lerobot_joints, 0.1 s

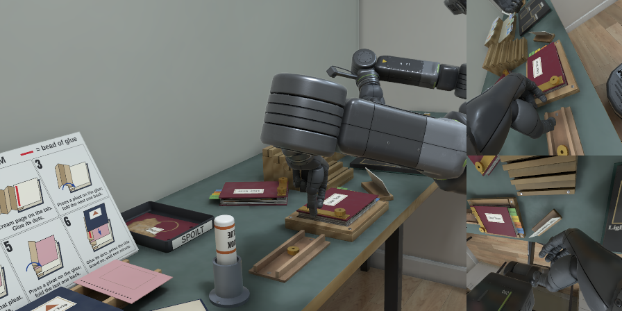R joints 101 61 -81 80 -44 111 -106, 417 -278 182, -69 71 -12, 17 0 -99, 26, tips 16 26 125, 21 67 126, 4 67 125, -12 68 121, -27 69 110. L joints 135 55 -126 124 119 -40 -25, 397 129 86, 1 0 -100, -21 98 0, 19, tips 15 -23 124, 15 -71 125, 6 -43 74, -10 -40 66, -21 -40 59. Torso joints 178. Base. Camera -93 1082 495, 57 -78 -26, -82 -57 -6
{"right_j1.pos": 100.8, "right_j2.pos": 61.5, "right_j3.pos": -80.7, "right_j4.pos": 79.9, "right_j5.pos": -44.5, "right_j6.pos": 111.3, "right_j7.pos": -106.0, "right_grip.pos": 27, "right_thumb_x.pos": 15.6, "right_thumb_y.pos": 26.0, "right_thumb_z.pos": 124.6, "right_index_x.pos": 21.0, "right_index_y.pos": 67.3, "right_index_z.pos": 125.6, "right_middle_x.pos": 3.9, "right_middle_y.pos": 67.0, "right_middle_z.pos": 125.1, "right_ring_x.pos": -12.3, "right_ring_y.pos": 67.7, "right_ring_z.pos": 121.4, "right_little_x.pos": -27.3, "right_little_y.pos": 69.4, "right_little_z.pos": 109.5, "left_j1.pos": 135.5, "left_j2.pos": 54.8, "left_j3.pos": -125.8, "left_j4.pos": 124.3, "left_j5.pos": 118.7, "left_j6.pos": -39.9, "left_j7.pos": -25.4, "left_grip.pos": 20, "left_thumb_x.pos": 15.5, "left_thumb_y.pos": -22.8, "left_thumb_z.pos": 124.0, "left_index_x.pos": 15.2, "left_index_y.pos": -71.0, "left_index_z.pos": 125.3, "left_middle_x.pos": 6.3, "left_middle_y.pos": -43.1, "left_middle_z.pos": 73.6, "left_ring_x.pos": -9.8, "left_ring_y.pos": -40.3, "left_ring_z.pos": 66.2, "left_little_x.pos": -21.0, "left_little_y.pos": -39.6, "left_little_z.pos": 59.2, "t1.pos": 178.0, "forward.pos": 0.0, "left.pos": 0.0, "turn_left.pos": 0.0}

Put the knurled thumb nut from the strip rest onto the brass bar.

{"right_j1.pos": 101.0, "right_j2.pos": 61.5, "right_j3.pos": -80.6, "right_j4.pos": 79.9, "right_j5.pos": -44.4, "right_j6.pos": 111.4, "right_j7.pos": -105.9, "right_grip.pos": 27, "right_thumb_x.pos": 15.5, "right_thumb_y.pos": 26.1, "right_thumb_z.pos": 124.6, "right_index_x.pos": 21.0, "right_index_y.pos": 67.5, "right_index_z.pos": 125.2, "right_middle_x.pos": 3.9, "right_middle_y.pos": 67.1, "right_middle_z.pos": 125.1, "right_ring_x.pos": -12.3, "right_ring_y.pos": 67.4, "right_ring_z.pos": 121.3, "right_little_x.pos": -27.2, "right_little_y.pos": 69.5, "right_little_z.pos": 109.5, "left_j1.pos": 144.5, "left_j2.pos": 54.5, "left_j3.pos": -135.0, "left_j4.pos": 130.5, "left_j5.pos": 101.5, "left_j6.pos": -33.3, "left_j7.pos": 5.1, "left_grip.pos": 20, "left_thumb_x.pos": 15.3, "left_thumb_y.pos": -22.8, "left_thumb_z.pos": 124.0, "left_index_x.pos": 15.1, "left_index_y.pos": -70.0, "left_index_z.pos": 125.2, "left_middle_x.pos": 6.2, "left_middle_y.pos": -43.3, "left_middle_z.pos": 73.3, "left_ring_x.pos": -9.8, "left_ring_y.pos": -40.3, "left_ring_z.pos": 66.2, "left_little_x.pos": -20.8, "left_little_y.pos": -39.6, "left_little_z.pos": 59.3, "t1.pos": 177.1, "forward.pos": 0.0, "left.pos": 0.0, "turn_left.pos": 0.0}
